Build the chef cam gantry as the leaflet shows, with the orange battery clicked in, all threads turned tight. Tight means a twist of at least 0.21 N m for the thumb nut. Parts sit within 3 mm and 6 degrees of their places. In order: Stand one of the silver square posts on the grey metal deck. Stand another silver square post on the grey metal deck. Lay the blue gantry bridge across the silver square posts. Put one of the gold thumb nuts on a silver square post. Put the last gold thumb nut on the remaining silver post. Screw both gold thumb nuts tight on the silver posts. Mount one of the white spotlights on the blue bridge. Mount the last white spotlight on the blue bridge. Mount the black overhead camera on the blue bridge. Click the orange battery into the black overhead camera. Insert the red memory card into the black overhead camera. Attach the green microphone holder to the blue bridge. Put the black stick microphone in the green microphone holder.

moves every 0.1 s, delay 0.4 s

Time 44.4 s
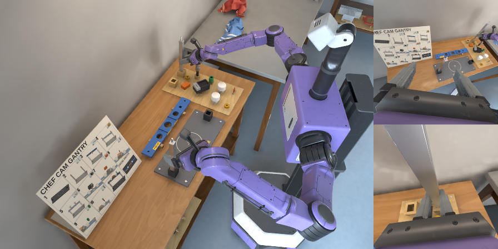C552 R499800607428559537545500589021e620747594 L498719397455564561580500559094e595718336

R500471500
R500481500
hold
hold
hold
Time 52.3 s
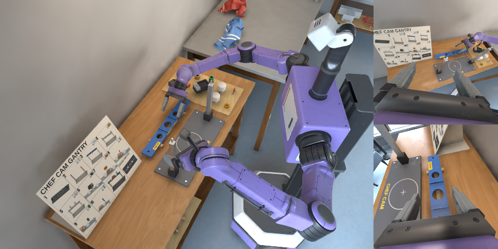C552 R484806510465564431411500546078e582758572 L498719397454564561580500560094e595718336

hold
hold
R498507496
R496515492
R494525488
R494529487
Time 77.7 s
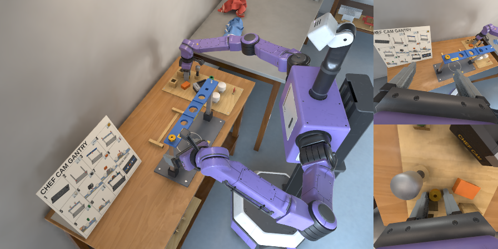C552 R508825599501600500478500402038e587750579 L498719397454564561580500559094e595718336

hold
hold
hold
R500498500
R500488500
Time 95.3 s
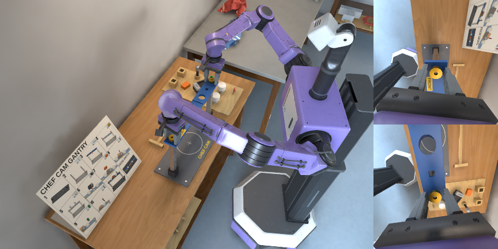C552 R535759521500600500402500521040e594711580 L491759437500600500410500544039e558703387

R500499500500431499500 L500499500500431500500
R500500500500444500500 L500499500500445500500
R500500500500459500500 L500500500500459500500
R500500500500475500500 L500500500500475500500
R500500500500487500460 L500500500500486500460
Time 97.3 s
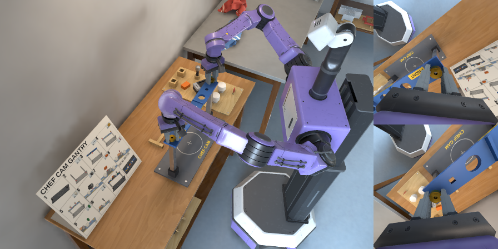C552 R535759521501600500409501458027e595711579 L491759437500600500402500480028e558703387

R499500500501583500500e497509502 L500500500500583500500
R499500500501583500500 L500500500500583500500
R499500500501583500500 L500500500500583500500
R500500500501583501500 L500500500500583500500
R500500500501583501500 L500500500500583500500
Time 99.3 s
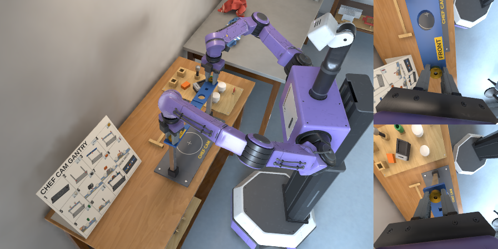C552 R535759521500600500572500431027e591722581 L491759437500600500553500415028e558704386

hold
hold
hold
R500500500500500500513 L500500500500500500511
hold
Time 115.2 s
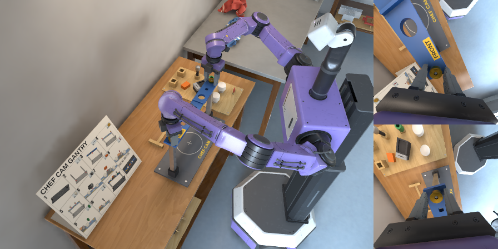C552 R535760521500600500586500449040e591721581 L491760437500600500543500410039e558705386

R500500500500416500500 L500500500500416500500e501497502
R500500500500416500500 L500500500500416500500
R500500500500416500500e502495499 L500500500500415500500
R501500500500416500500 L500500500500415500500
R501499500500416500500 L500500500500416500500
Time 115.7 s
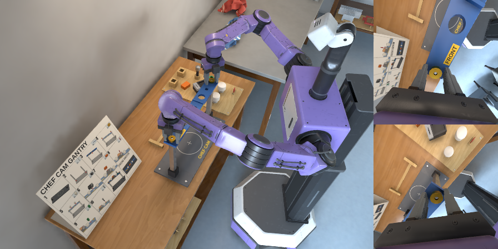C552 R535760521500600500591500542040e592718581 L491759437500600500599500484039e558705386

R500499500500416500500 L500499500500416500500
R500500500500415500500 L500499500500416500500
R500500500499415500500 L500500500500416500500
R500500500499415500500 L500500500500416500500
R500500500499416500500 L500500500500415500500
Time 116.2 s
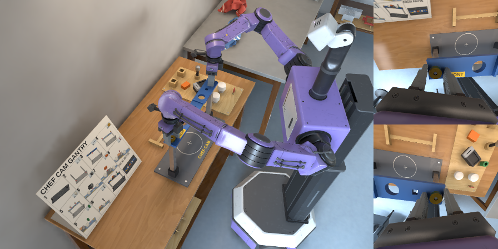C552 R535760521500600500504500600040e593715580 L491760437500600500559500580039e558704386

R500500500500416500500 L500500500500415500500
R500500500500416500500e501497500 L501500500500415500500
R500500500500417500500 L501500500500417500500
R500500500500422500500 L500500500500422500500
R500500500500430500500 L500500500500430500500
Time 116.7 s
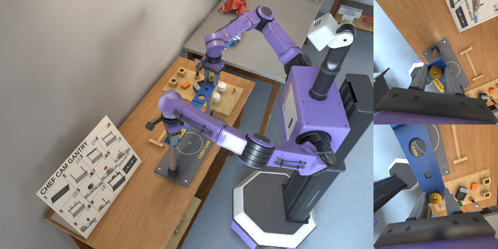C552 R535760521500600500413500549040e594712580 L491760437500600500456500590039e558704386

R501499500500443500500 L500500500500444499500
R500499500500458500500 L500500500500458499500
R500500500500474500500 L501500500500474500500
R500500500500487500460 L500500500500486500460
hold
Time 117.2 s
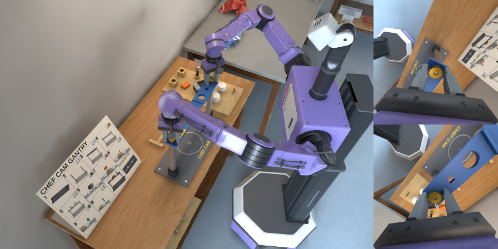C552 R535760521500600500418500443040e595710579 L491760437500600500400500498039e558704386

hold
hold
R501500500500502500500 L501500500500503500500
R500500500500516500500 L501500500500517500500
R500500500500533500500 L501500500500535500500
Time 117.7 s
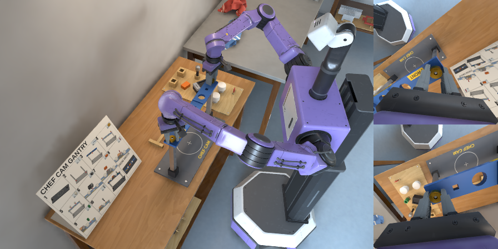C552 R535760521500600500438500421027e595710579 L491760437500600500405500469028e558704386

R500500500500552500500 L500500500500554500500
R500500500500565500500 L500500500500568500500
R500500500500573500500 L500500500500577500500
R500500500500577500500e498508502 L500500500500581500500
R500500500500579500500 L500500500500583500500
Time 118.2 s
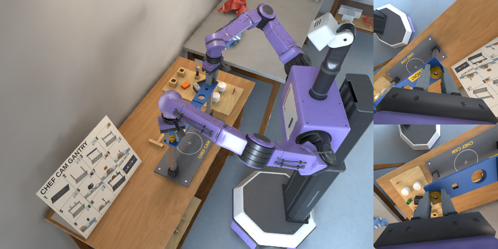C552 R535760521500600500430500429027e595710579 L491760437500600500402500481028e558704386

R500500500500580501500 L500500500500583500500
R500500500500580501500 L500500500500583500500
R500500500500580501500 L500500500500583500500
R499500500500579501500 L500500500500583500500
R499500500501579500500 L500500500500583500500
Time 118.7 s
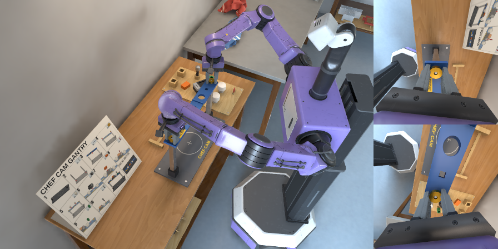C552 R535760521501600500402501522027e594712580 L491760437500600500435500576028e558704386

R499500500501579500500 L500500500500583500500
R500500500501580500500e496508501 L500500500500583500500
R500500500501580500500 L500500500501583500500
R500500500501580500500 L500500500500584500500
R500500500500580500500 L500500500500584500500
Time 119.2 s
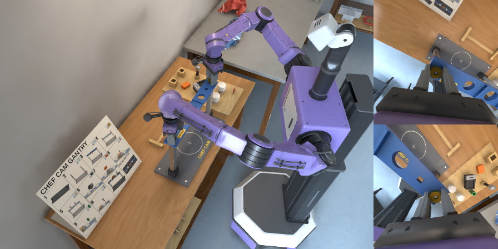C552 R535760521500600500459501591027e594714580 L491760437500600500526500596028e558705386

R500500500500580500500 L500500500500584500500
R500500500500580500500 L500500500500583500500
R500500500500579500500 L500500500500582500500
R500500500501574500500 L500500500500577500500
R500500501501566500500 L500500500500570500500
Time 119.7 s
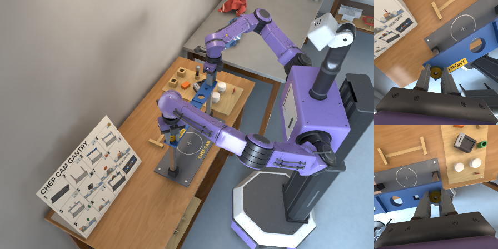C552 R535760521500600500558500582027e593717581 L491760437500600500598500522028e558705386

R500500501500553501500e498508501 L500500501500556500500
R500500501500540501500 L501499501500542500500
R500500501500525501500 L501499500500526500500
hold
hold
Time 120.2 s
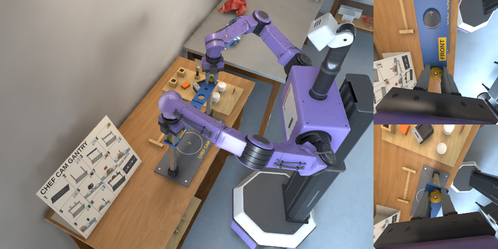C552 R535760521501600500599499489027e592719581 L491760437500600500563500422028e558705386

hold
hold
hold
R501499501501508500500
R501499501501516500500
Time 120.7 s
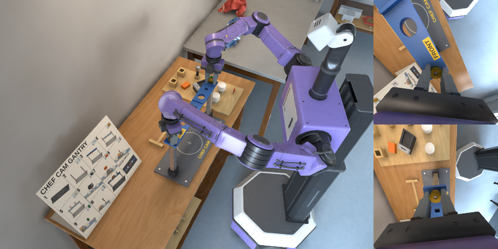C552 R535760521500600499592500461027e591721581 L491760437500600500539500408027e558705385

R501499501501524500500
R501499501501527500500
R501499501501525500500
R501499501501520500500
hold
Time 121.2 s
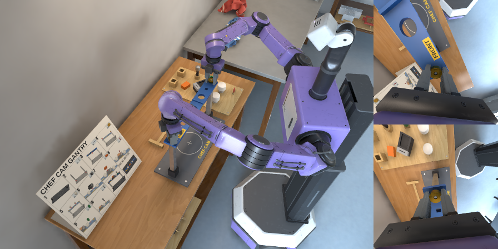C552 R535760521500600499588499453027e591721581 L491760437500600500538500408026e558705385

hold
hold
R501499500501501500500
hold
hold
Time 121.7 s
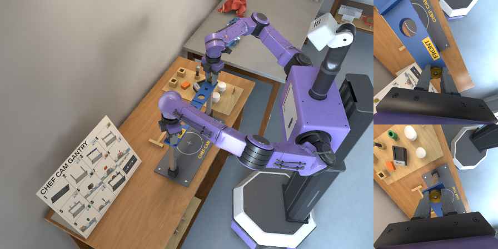C552 R534760521500600499572499430027e591722581 L491760437500600500538500408026e558705385

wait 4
R502498500
hold
hold
L501498500500501500513
hold
hold
hold
L502500500500498500500
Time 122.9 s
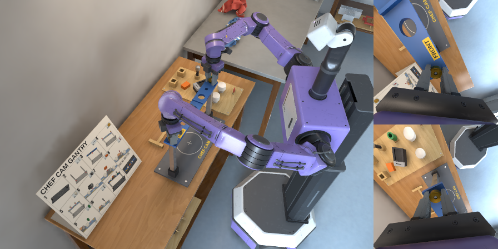C552 R535760521500600500571499430027e591722581 L491760437500600500538500407026e558705385

L502500500500489500500
L501500500500477500500
L501499500500464500500
L501499500500456500500
L501499500500453500500
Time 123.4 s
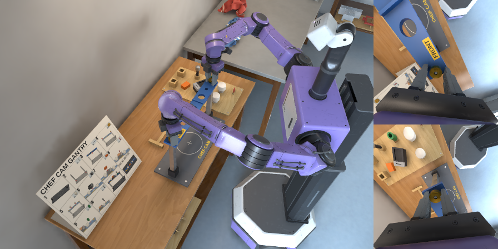C552 R535760521500600500571500430027e591722581 L491760437500600500538500407039e558705385

L501499500500456500500
L501500500500464500500e501497502
L501500500500473500500
L501499500500483500500
L501499500500491500460
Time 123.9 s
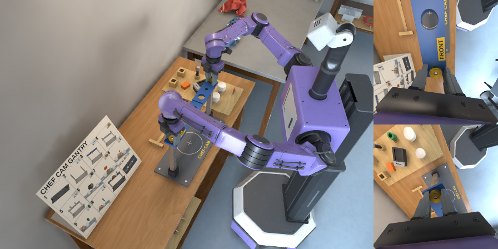C552 R535760521500600500571500430027e591722581 L491760437500600500576500435039e558705385

hold
hold
hold
R502498501500501500500 L501499500500501500500
R501498501500508500500 L501499500500508500500
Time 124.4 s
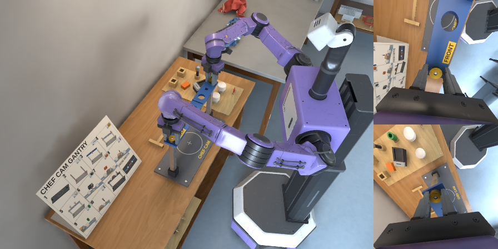C552 R535760521500600500571500430027e591722581 L491760437500600500592500460027e558704386

R501498501500517500500 L501499499500517500500
R501498501500525500500 L501499499500526500500
R501498500500528500500 L501499499500530500500
R502498500501526500500 L501499500500527500500
R502498500501520500500 L501499500500522500500
R502498500501513500500 L501499500500515500500
hold
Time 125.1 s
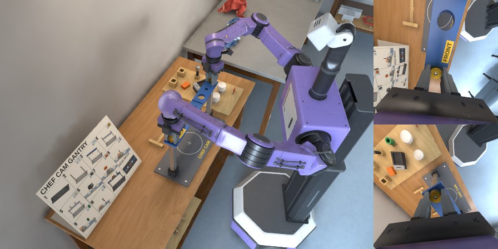C552 R535760521500600500559499419027e591722581 L491760437500600500585500448027e558704386

hold
hold
hold
R501498500500500500513
hold
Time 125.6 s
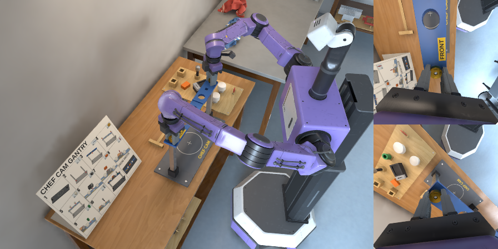C552 R535760521500600500541500409027e591723581 L491760437500600500573500432027e558704386

R501499500
hold
R501500500501498500500
R501500500501489500500
R501500500500478500500
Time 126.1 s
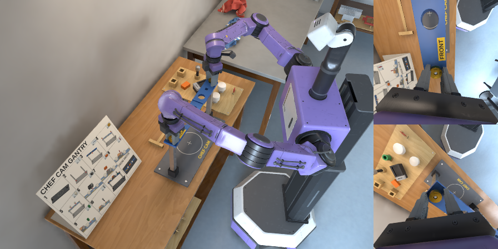C552 R535759521500600499540499408040e591723581 L491760437500600500572500431027e558704386

R501500500500465500500
R500500500500456500500
R500499500500453501500
R500499500500456500500
R501499500500464500500
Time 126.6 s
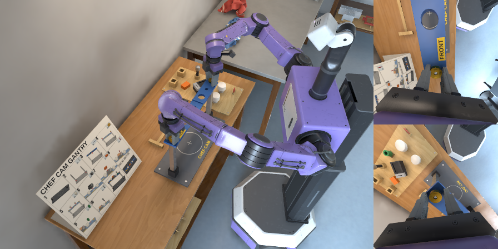C552 R535760521500600500551500414040e591722581 L491760437500600500572500431027e558704386

R501500501500473500500
R501500500500483500500
R501500500500491500460
hold
hold
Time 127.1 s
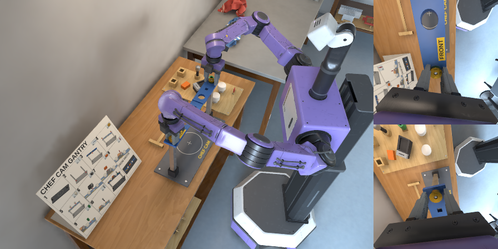C552 R535760521500600500588500453040e591720581 L491760437500600500572500430027e558704386

hold
R500499500500502500500
R500499500500509500500
R500499500500517500500
R500499500500525500500
R500499500500528501500e498508501
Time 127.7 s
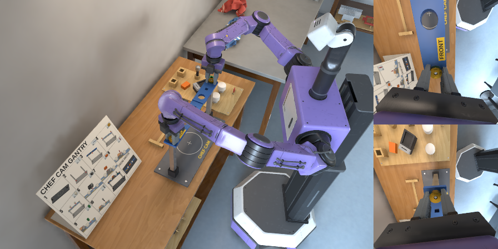C552 R535760521500600500593500463027e592720581 L491760437500600500572500430027e558704386

R500499500500525501500
R500499500500520501500
hold
R500499500500507501500
hold
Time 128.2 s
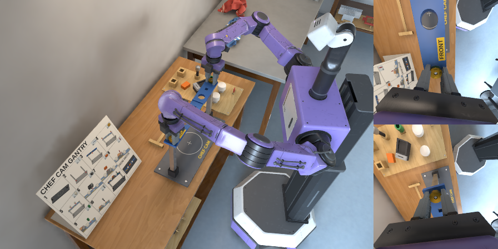C552 R535760521500600500580500439027e591721581 L491760437500600500572500430027e558704386

hold
hold
hold
R500499500500511500500
R500499500500522500500
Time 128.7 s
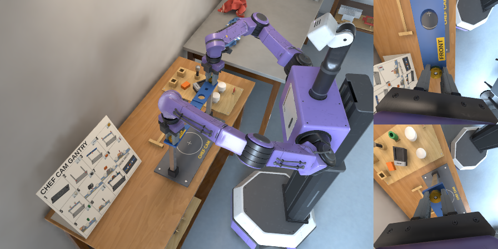C552 R535760521500600500573500431027e591722581 L491760437500600500571500430027e558704386

R500499500500526500500
R501499500500523500500
R501499500500515501500
R500499500500509501500
hold
hold
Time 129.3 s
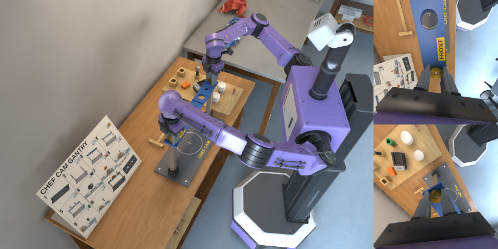C552 R535760521500600500561500421027e591723581 L491760437500600500571500430027e558704386

hold
hold
hold
R500499500500501500513
hold
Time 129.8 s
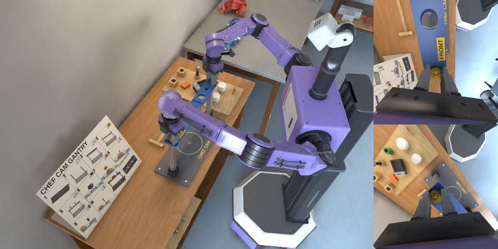C552 R535760521500600500551500414027e591723581 L491760437500600500571500430027e558704386

R501500500500500500500
R501500500
R501500500500498500500
R501500500500489500500
R501500500500477500500
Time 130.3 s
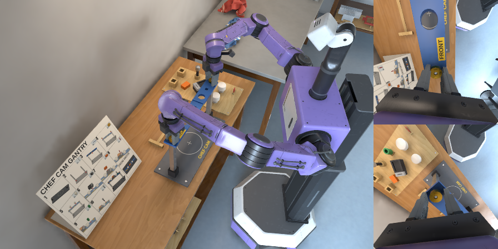C552 R535759521500600500550500413040e590723581 L491760437500600500571500430027e558704386

R501500500500464500500
R501499500500456500500
R501499500500454500500
R501499500500456500500
R500500500500464500500
R500500500500473500500
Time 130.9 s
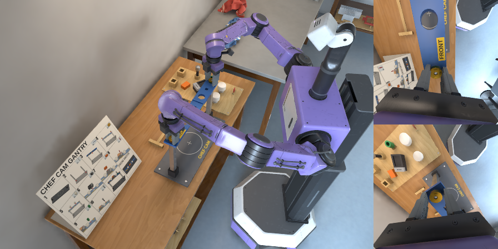C552 R535760521500600500569500428040e591722581 L491760437500600500571500430027e558704386

R500500500500483500500
R501499500500491500460
hold
hold
hold
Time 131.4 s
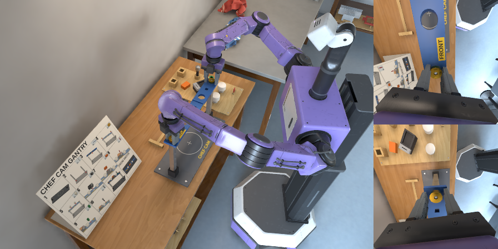C552 R535760521500600500594500467040e591720581 L491760437500600500571500430027e558704386

R500499500500502501500 L501499500500503500500
R500499500500510501500 L501499500500512500500
R500499500500519501500 L501499500500522500500
R500499500500523501500 L501499500500527500500
R500499500500521501500 L501499500500525500500
R500499500500515501500 L501500500500517500500
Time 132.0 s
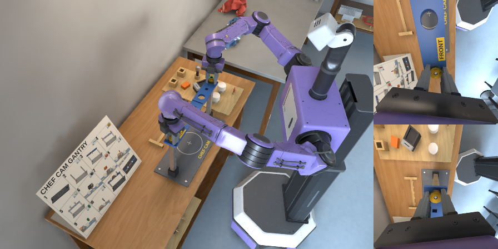C552 R535760521501600500597500474027e592720581 L491760437500600500571500430027e558704386

hold
hold
hold
hold
hold
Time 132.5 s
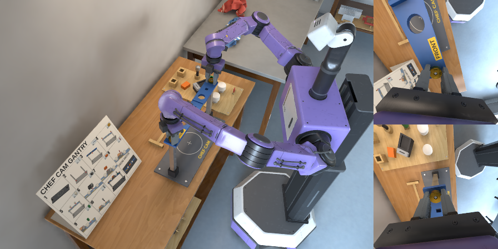C552 R535760521500600500589500454027e591721581 L491760437500600500551500414029e558704386

hold
hold
R499499500 L500501499
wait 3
R499499500500509500500
R499499501500516500500
R499499501500519500500
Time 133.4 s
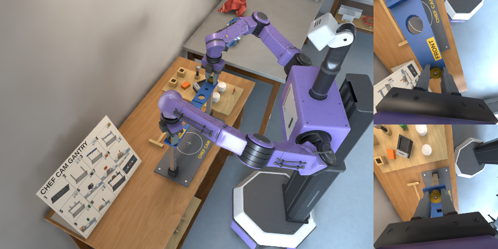C552 R535760521500600500587500452027e591721581 L491760437500600500549500413028e558704386

R499499501500517501500
R499499500500512501500
hold
hold
hold
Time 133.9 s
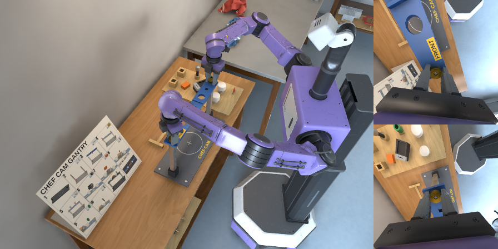C552 R535760521500600500581500442027e591721581 L491760437500600500549500413028e558704386

R499499500500503500500
hold
hold
L500501500500506500500
L500501500500511500500
L500501500500513500500
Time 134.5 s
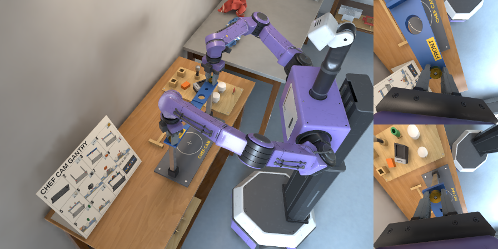C552 R535760521500600500577500436027e591721581 L491760437500600500549500413028e558704386

L500501500500512500500
hold
hold
hold
hold
hold
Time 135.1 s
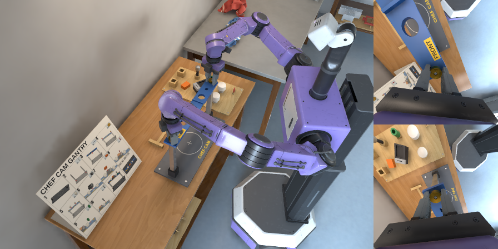C552 R535760521500600500577500436027e591721581 L491760437500600500541500409029e558704386

R499499500499507500500 L500501499500507500500
R499499500499511500500 L500501499500512500500
R499499500499514500500 L500501499500514500500
R500499500500513500500 L500500500500513500500
R500499500500510500500
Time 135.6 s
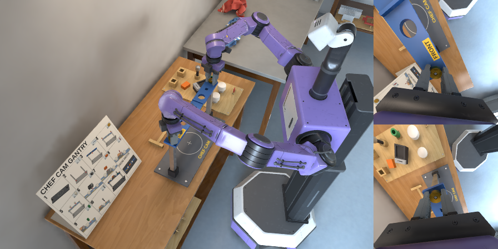C552 R535760521500600501577500436027e591721581 L491760437500600500538500407028e558704386

hold
hold
hold
hold
L500500500500501500512
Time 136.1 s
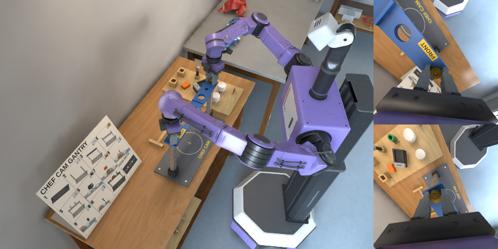C552 R535760521500600500569500428027e591721581 L491760437500600500524500403028e558704386

hold
hold
hold
L500500500500494500500
L500500500500483500500
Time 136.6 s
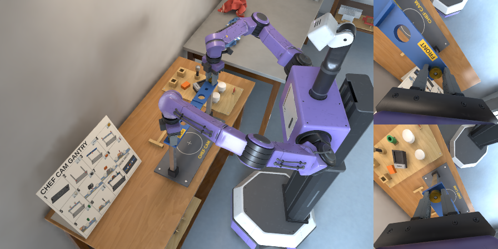C552 R535760521500600500568500426027e591721581 L491760437500600500523500403040e558704386

L500500500500470500500
L500500499500459500500
L500500499500454500500
L500500499500454500500
L500500500500460500500
L500500500500468500500
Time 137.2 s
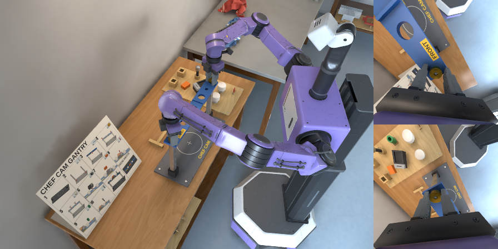C552 R535760521500600500567500426027e591722581 L491760437500600500535500406040e558704386

L500500500500478500500
hold
L501500500500494500460
hold
hold
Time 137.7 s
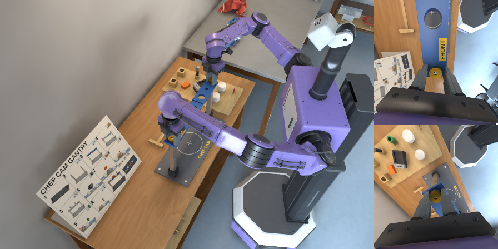C552 R535760521500600500567500426027e591722581 L491760437500600500581500441040e558704386

hold
L501500500500506500500
L501500500500516500500
L501500500500523500500
L501500500500523500500
L500499500500518500500
